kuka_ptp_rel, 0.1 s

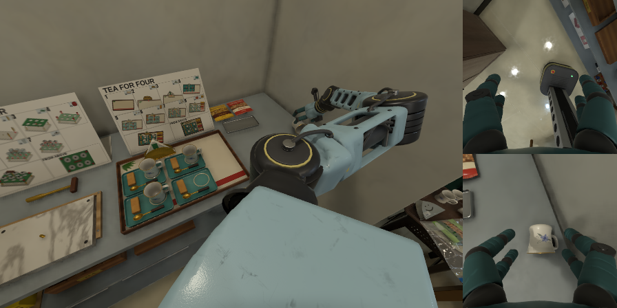R joints 86 133 -115 65 122 -33 64, 27 -836 894, 31 -48 -82, -84 -54 0, 71, tips 18 -44 131, 19 44 131, -19 44 131, -19 -44 131. L joints 58 88 -44 130 -82 101 -35, 346 330 1032, 0 0 -100, 22 -98 0, 112, tips 19 66 131, 19 -66 131, -19 -66 131, -19 66 131. Torso joints 701. Base. Head -67 49. Camera 81 -73 1399, 26 -60 -75, -92 -40 0

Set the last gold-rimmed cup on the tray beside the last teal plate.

R: PTP_REL {A1 1.76, A2 -1.05, A3 -1.37, A4 -1.70, A5 0.08, A6 0.14, A7 -0.67}
R: GRIP(71.6)
